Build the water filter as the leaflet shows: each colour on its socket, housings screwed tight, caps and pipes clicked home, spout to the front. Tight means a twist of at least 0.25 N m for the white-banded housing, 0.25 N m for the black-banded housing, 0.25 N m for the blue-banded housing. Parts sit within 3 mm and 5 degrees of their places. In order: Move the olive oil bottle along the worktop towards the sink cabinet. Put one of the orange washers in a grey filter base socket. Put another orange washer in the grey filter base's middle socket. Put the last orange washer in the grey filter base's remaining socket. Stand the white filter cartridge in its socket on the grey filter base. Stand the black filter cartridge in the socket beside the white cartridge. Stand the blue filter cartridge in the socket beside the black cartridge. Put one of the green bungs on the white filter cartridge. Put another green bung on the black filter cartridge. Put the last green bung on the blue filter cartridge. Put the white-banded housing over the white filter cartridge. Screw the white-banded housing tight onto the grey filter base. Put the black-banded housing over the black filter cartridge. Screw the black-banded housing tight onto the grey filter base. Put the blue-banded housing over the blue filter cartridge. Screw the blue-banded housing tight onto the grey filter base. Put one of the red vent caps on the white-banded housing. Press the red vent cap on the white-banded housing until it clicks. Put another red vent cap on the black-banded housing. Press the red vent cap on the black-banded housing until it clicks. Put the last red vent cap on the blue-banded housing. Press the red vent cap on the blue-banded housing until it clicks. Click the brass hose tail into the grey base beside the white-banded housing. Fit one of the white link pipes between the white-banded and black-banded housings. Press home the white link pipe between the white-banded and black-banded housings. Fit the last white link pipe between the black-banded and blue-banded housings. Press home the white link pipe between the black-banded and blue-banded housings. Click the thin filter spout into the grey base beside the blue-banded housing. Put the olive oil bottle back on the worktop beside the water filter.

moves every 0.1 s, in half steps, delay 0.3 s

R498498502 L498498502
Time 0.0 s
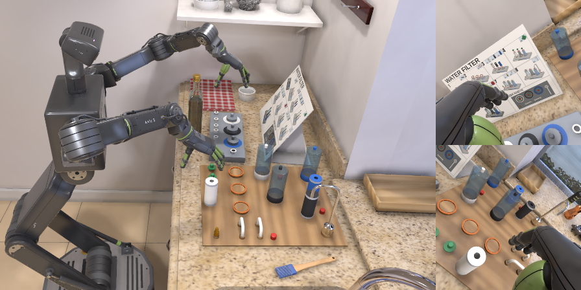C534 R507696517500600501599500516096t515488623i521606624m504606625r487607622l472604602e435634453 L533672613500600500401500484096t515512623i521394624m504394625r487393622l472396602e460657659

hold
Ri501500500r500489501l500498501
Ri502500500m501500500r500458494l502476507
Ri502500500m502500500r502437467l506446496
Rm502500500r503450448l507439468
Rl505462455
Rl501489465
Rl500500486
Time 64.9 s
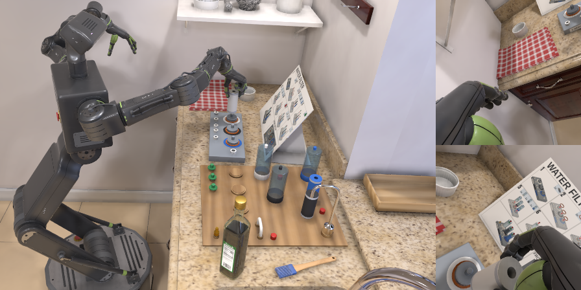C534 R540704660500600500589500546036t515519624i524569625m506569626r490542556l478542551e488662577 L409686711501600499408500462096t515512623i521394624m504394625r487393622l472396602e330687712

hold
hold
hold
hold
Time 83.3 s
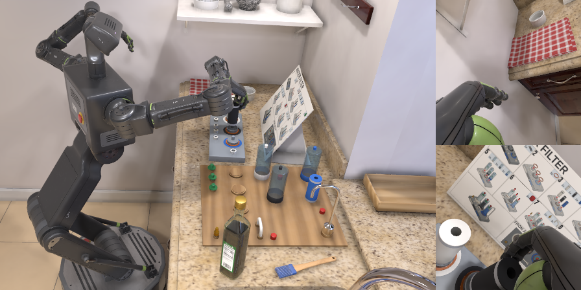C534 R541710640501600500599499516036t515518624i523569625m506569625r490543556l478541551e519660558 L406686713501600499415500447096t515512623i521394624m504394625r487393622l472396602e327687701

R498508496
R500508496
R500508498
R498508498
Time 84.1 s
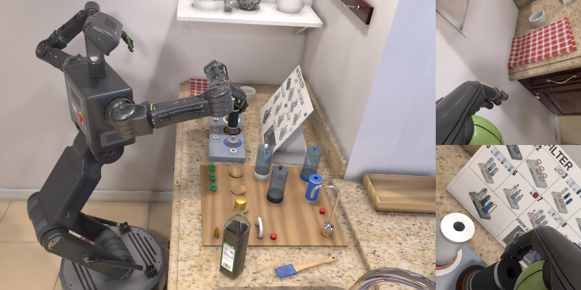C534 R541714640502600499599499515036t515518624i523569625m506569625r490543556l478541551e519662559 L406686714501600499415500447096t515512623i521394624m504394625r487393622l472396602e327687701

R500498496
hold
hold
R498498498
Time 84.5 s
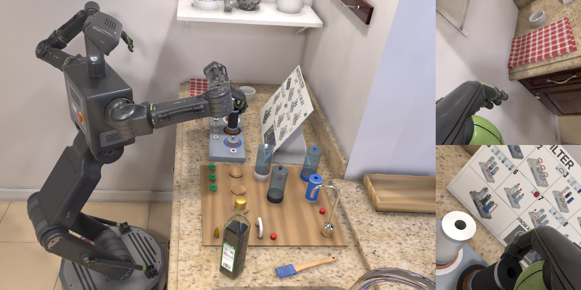C534 R541715640502600500599498515036t515518624i523569625m506569625r490543556l478541551e519662558 L406686714501600499415500447096t515512623i521394624m504394625r487393622l472396602e327687701

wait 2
Rt501512499i500495499m500493498
Rt500501500i500499500m500499500
Rt500498500i500502500m500502500
Rt500496500i499505500m500504500
Rt500491500i499513500m500513500r500499502l500499501
Rt500486499i500517499m500519499r500500504l501498505
Rt500493500i500512500m500514500r500499504l500499504
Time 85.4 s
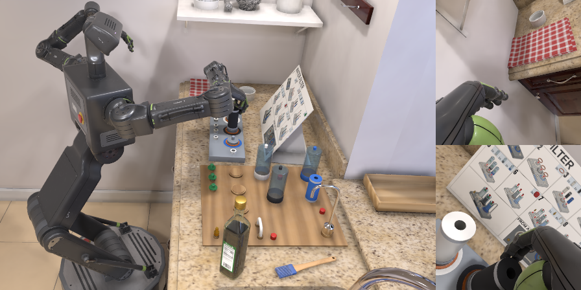C534 R541715640502600499599499515040t515516625i524571626m506570626r490543556l478541551e519662559 L406686714501600499415500447096t515512623i521394624m504394625r487393622l472396602e327687701

Rm500506500r501497504l500499503
Rt500502500i500501500r500498504l501499504
Rm500499500r500498504l501499504
Rr500500502
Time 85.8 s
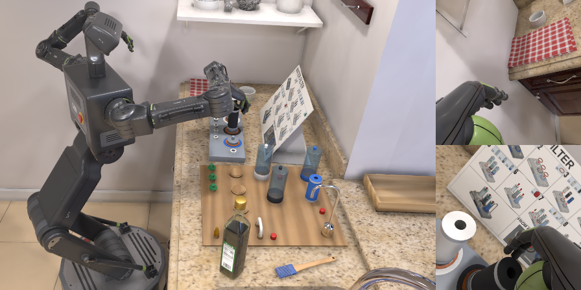C534 R541715640502600499599499515068t515504624i523587625m506588625r490542560l478540555e519662559 L406686714501600499415500447096t515512623i521394624m504394625r487393622l472396602e327687701

Rr500500502
R500484496l500500501
R500462496
R499452494
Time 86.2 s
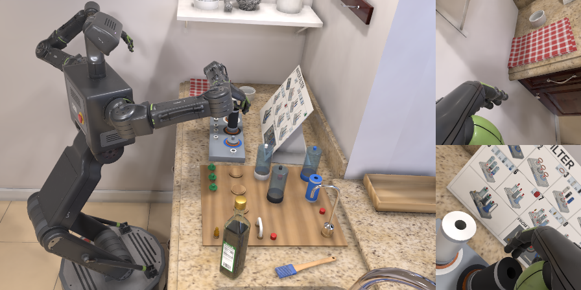C534 R541715640502600499599499515066t515506624i523587625m506588626r490540564l479539559e519662559 L406686714501600499415500447096t515512623i521394624m504394625r487393622l472396602e327687701

R499458490
R503468474500502500500
R511476447500504500500
R522482420502504500500e497496427
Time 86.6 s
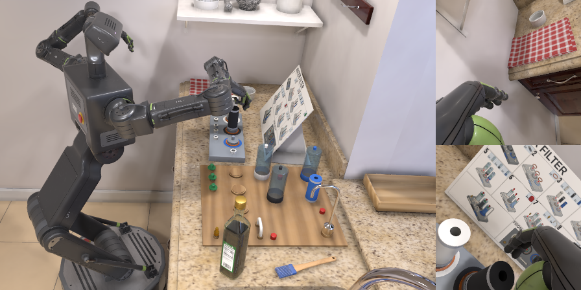C534 R541708639502600499599499516066t515506624i523587625m506587626r490540565l478539559e518659557 L406686714501600499415500447096t515512623i521394624m504394625r487393622l472396602e327687701

R534484399502506500500e493500409
R545486388500506502500e490510402
R551488389500506502500e485516406
R555490391500508500500e481520412
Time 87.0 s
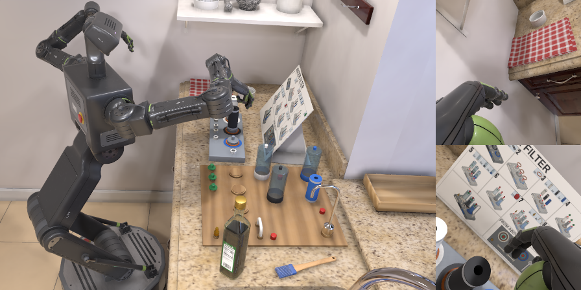C534 R545703626502600500599498513066t515506624i523587625m506587626r490540565l478539559e518658543 L406686714501600499415500447096t515512623i521394624m504394625r487393622l472396602e328687701

R559492391500508500500e476518419
R563492392500508500500
R565494394500508500500
R567496394500506500500
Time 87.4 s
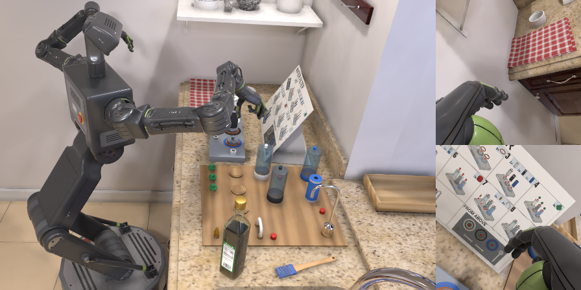C534 R556701602501600500600499507066t515506624i523587625m506587626r490540565l478539559e513662523 L406686713501600499415500447096t515512623i521394624m504394625r487393622l472396602e327687701

R569498396500506500500
R570500398500508500500
R574500403500508500500e486510477
R576502405500508500500e491504487
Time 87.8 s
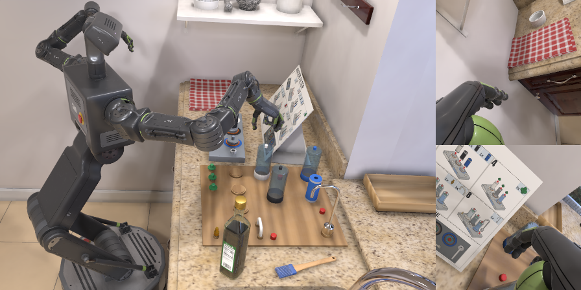C534 R571700579501600501600499502066t515506624i523587625m506587626r490540565l478539559e508667511 L406686713501600499415500447096t515512623i521394624m504394625r487393622l472396602e327687701

R578506405500508498500e498504496
R579514409500506498500e509502509
R583518416500506500500
R577526429500506500500
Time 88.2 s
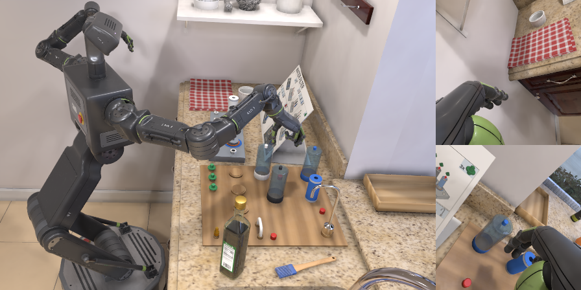C534 R587700558500600501600500497066t515506624i523587625m506587626r490540565l478539559e507669508 L406686713501600499415500447096t515512623i521394624m504394625r487393622l472396602e327687701

R565536448500506498500
R547540469
R527540487500504498500
R512530497
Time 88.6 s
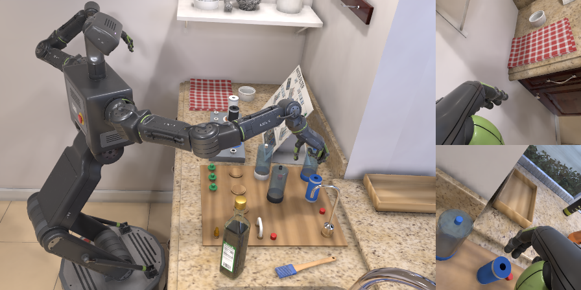C534 R605706540499600502600501492066t515506624i523587625m506587626r490540565l478539559e511670514 L406686713501600499415500447096t515512623i521394624m504394625r487393622l472396602e327687701

R504512500
hold
R498498502
hold
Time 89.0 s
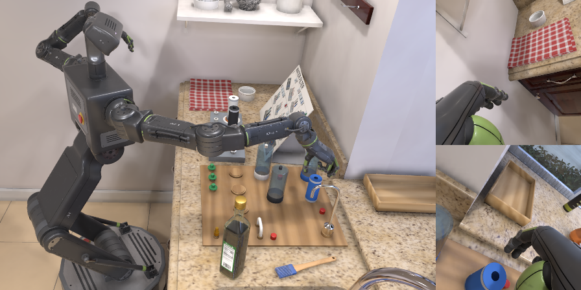C534 R611714537500600502599500490066t515506624i523587625m506587626r490540565l478539559e513673518 L406686713501600499415500447096t515512623i521394624m504394625r487393622l472396602e327687701

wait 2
R498498502
R496498504
hold
R498496500
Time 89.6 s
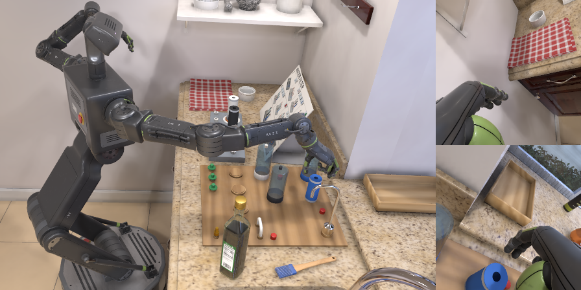C534 R611714537500600502599500490066t515506624i523587625m506587626r490540565l478539559e513673517 L406686713501600499415500447096t515512623i521394624m504394625r487393622l472396602e327687701

hold
R500500500t500506500i500494500m500495500
R500520500498500500500
R500540498i500495500m500495500
R498546498t500504500i500495500m500495500
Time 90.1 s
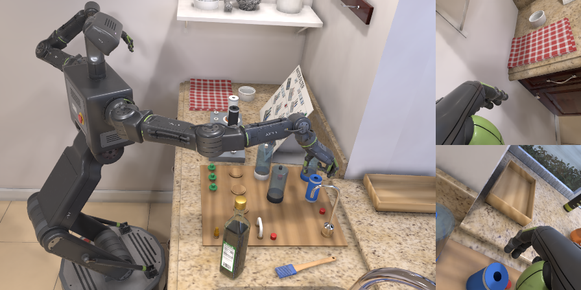C534 R610714538500600502599500490066t515507624i523587625m506587626r490540565l478539559e513673517 L406686713501600499415500447096t515512623i521394624m504394625r487393622l472396602e327687701

R498538498t500504500i500495500m500495500
R498522500t500504500i500495500m500495500
Rt500504500i500495500m500494500
Rt500504500i500495500m500494500
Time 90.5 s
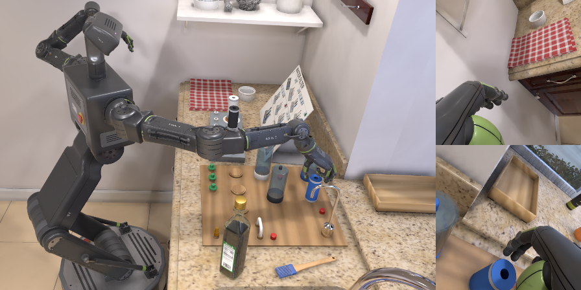C534 R611722537500600501599500490052t515513624i523580625m506580626r490540565l478539559e513676517 L406686713501600499415500447096t515512623i521394624m504394625r487393622l472396602e327687701

R498496500t500504500i500495500m500494500
Rt500504500i500496500m500494500
Rt500501500i501500500m500499499
Rt501509498i500497499m500496498r500501499l501501499
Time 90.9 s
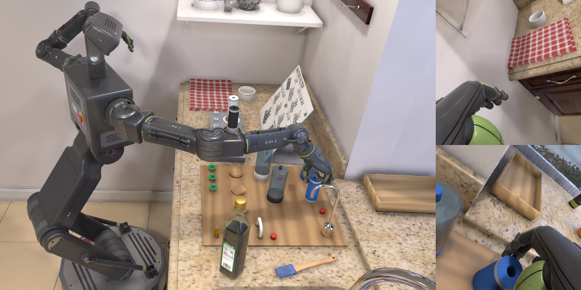C534 R611724537500600501599500490041t515518624i523573625m506573626r490540565l478539559e513677517 L406686713501600499415500447096t515512623i521394624m504394625r487393622l472396602e327687701

Rt501518497i499493499m500493497r500500497l501500497
Rt502522495i499490498m500490497l501500497
Rr500500497l501500497
Rt501521495i499489497m500488496r500500497l501501497
Rt501514497i499492498m500491497
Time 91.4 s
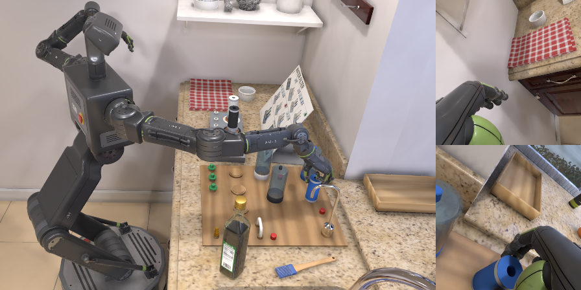C534 R611724537500600501599500490037t515520624i524572625m506572625r490540563l479539557e513677517 L406686713501600499415500447096t515512623i521394624m504394625r487393622l472396602e327687701

R498494500r500500497l500500498
R498474500t501515497i499493499m499491498l500500498
R496448502r500501497l500500498
R491422509e496468502
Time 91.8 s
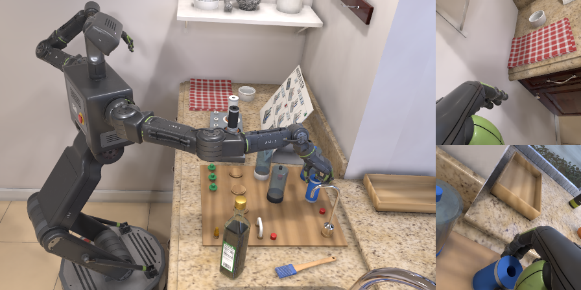C534 R611724537500600501599500490037t515519624i524571625m507571625r490540560l479540554e513677517 L406686713501600499415500447096t515512623i521394624m504394625r487393622l472396602e327687701

R484402519500498500500t501517497i499492498l500501499e496458504
R473394529500496500500t501519496i499491498m500490497r500501499
R460396542498496500500t502521496i499490498m500489497l500501499
R448406555498496500500t502522495m500489496r499501499l500501499
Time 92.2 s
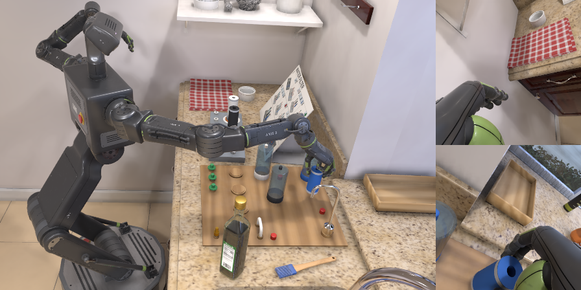C534 R609709539500600501600500490037t515519624i524571625m506571626r490541557l479540552e513670517 L407686713501600499415500447096t515512623i521394624m504394625r487393622l472396602e327687701

R439420566500496500500r499501499
R432440576r499502499
R426456581500498500500e492478497
R421474587500496502500e494482499
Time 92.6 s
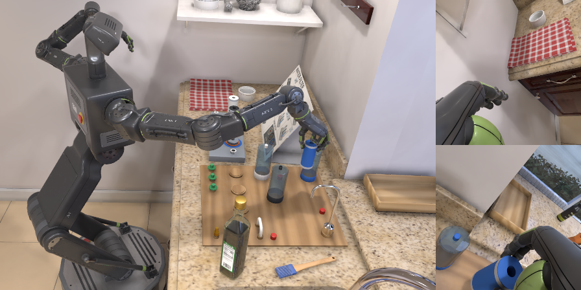C534 R599689551501600501600499493036t515520624i524571625m506571625r490542556l478541551e510664516 L406686713501600499415500447096t515512623i521394624m504394625r487393622l472396602e327687701

R421490589502496502500e498486504
R421504591502496502500
R421514589500496502500
R421520587
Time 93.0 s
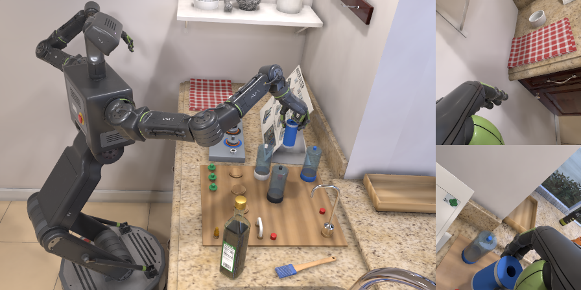C534 R582683569501600501600499496036t515520624i524571625m506571625r489543556l478542551e509660515 L406686713501600499415500447096t515512623i521394624m504394625r487393622l472396602e327687701

R423526587502496500500
R423532587e513490533
R424538581500496502500e512484539
R426542581500496502500
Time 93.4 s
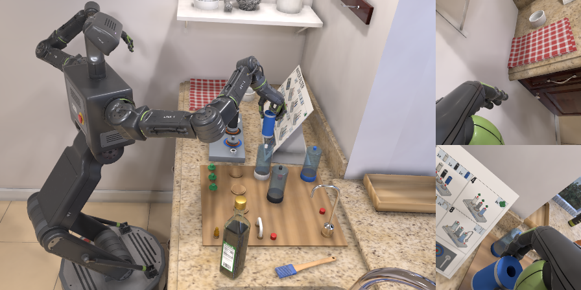C534 R565688589501600501600499498036t515520624i524571625m506571625r489543556l478542551e511660520 L406686713501600499415500447096t515512623i521394624m504394625r487393622l472396602e327687701

R428546577
R437550570502496502500
R446552557
R464548537500498500500
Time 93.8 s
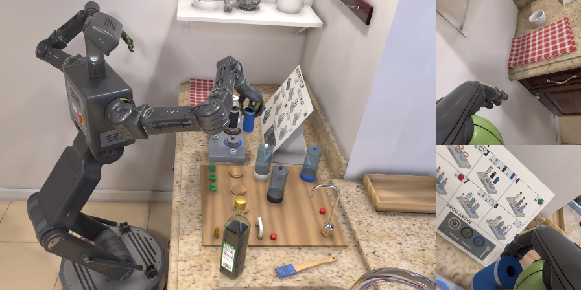C534 R549697607501600500600499500036t515520624i524571625m506571625r489543556l478542551e515658530 L406686713501600499415500447096t515512623i521394624m504394625r487393622l472396602e327687701

R482538518500498500500
R491522505e501500506
Re500498502
hold
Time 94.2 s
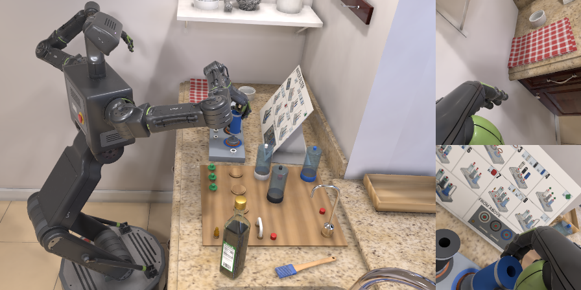C534 R540708616500600500600500502036t515520624i524571625m506571625r489543556l478542551e517660538 L406686714501600499415500447096t515512623i521394624m504394625r487393622l472396602e327687701

hold
hold
Ri498489498
R500496496
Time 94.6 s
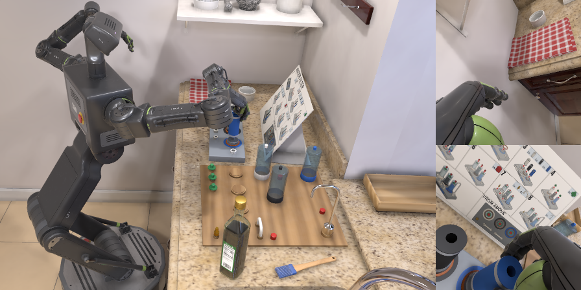C534 R540709616500600500600500502036t515520624i524571625m506571625r489543556l478542551e517660538 L406686713501600499415500447096t515512623i521394624m504394625r487393622l472396602e327687701

hold
R500498496
hold
hold
hold
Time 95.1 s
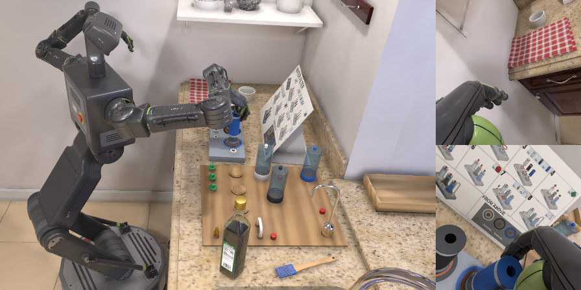C534 R540709616500600501600500503036t515520624i523571626m506571625r489543556l478542551e517660538 L406686713501600499415500447096t515512623i521394624m504394625r487393622l472396602e327687701

hold
R498504496504500498500
R499508494
R501508494
R500508498
R500508498
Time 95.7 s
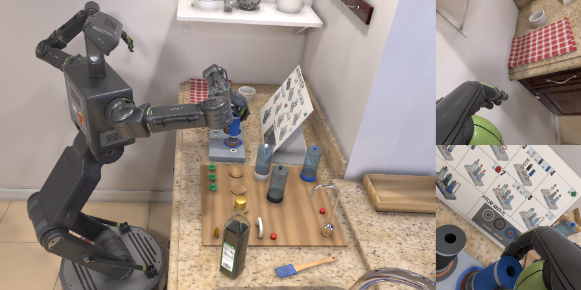C534 R540710616501600502600499502036t515520624i523571626m506571625r489543556l478542551e517661537 L406686714501600499415500447096t515512623i521394624m504394625r487393622l472396602e327687701

R498508498
R498508498
R500508498
R500508498
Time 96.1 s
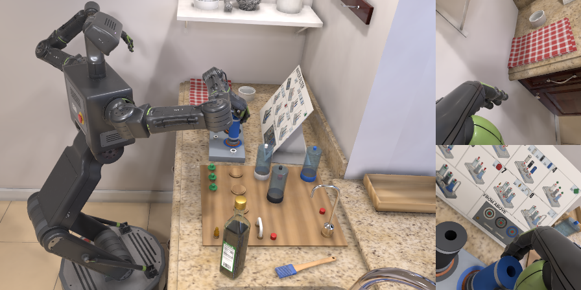C534 R540712616501600502600499503036t515520624i523571626m506571625r489543556l478542551e518662537 L406686713501600499415500447096t515512623i521394624m504394625r487393622l472396602e327687701

R498508498
R498508498
R500506496
R500498498
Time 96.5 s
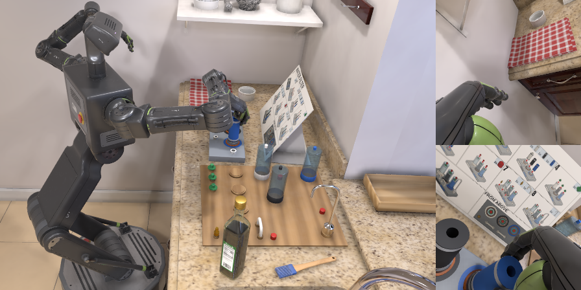C534 R540714616501600502600499502036t515520624i523571626m506571625r489543556l478542551e518663537 L406686713501600499415500447096t515512623i521394624m504394625r487393622l472396602e327687701

hold
R500498498
hold
hold
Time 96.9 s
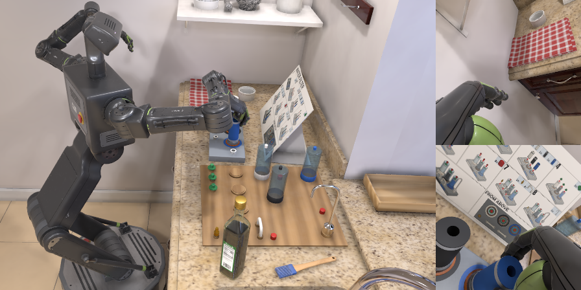C534 R540715616501600502600499503036t515520624i523571626m506571625r489543556l478542551e518663537 L406686713501600499415500447096t515512623i521394624m504394625r487393622l472396602e327687701

hold
Rt500513497i499493498m500494498
Rt500502500i500499500m500499500
Rt500498500i500502500m500502500
Rt500497500i500504500m500504500
Rt500493500i500509500m500509500r500499501l500499501
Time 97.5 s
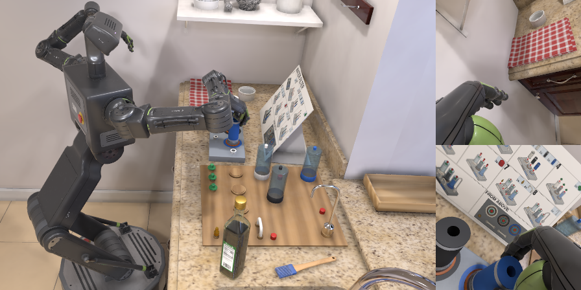C534 R540715616501600502600499503037t515519624i523571625m506571625r489543556l478542551e518663537 L406686713501600499415500447096t515512623i521394624m504394625r487393622l472396602e327687701

Rt500490500i500512500m500511500r500499502
Rt500494500i500508500m500508500r500498506l501498505
Rt500498500r500499504l501499504
Rr500499507
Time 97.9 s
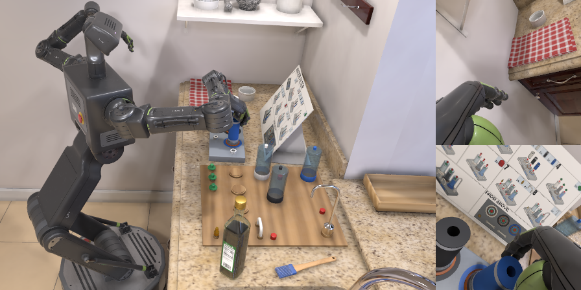C534 R540715616501600502600499502050t515514624i524578626m506578626r490542556l478541551e518663537 L406686713501600499415500447096t515512623i521394624m504394625r487393622l472396602e327687701

Rl500500502
Rr500499503
Rr500500502l500500502
R500492496
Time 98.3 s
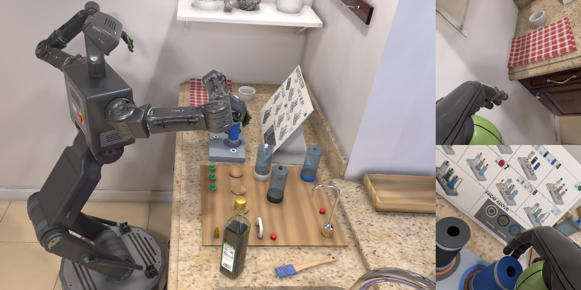C534 R540715616501600502600499502059t515509624i524584626m506584626r490541562l478540555e518663537 L406686713501600499415500447096t515512623i521394624m504394625r487393622l472396602e327687701

R500476496l501500502
R500460498
R498448498
R498444498l500500501
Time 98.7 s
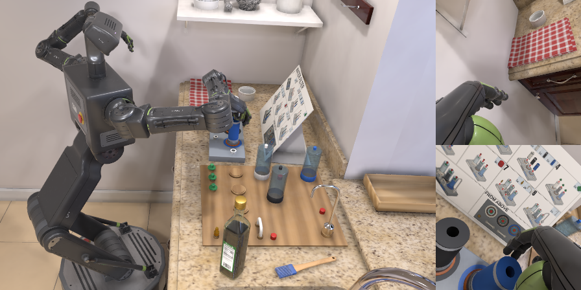C534 R541713616501600502600499503059t515510624i524584626m506584626r490540566l478539558e518662536 L406686713501600499415500447096t515512623i521394624m504394625r487393622l472396602e327687701

R498452498
R500466498
hold
R500496498
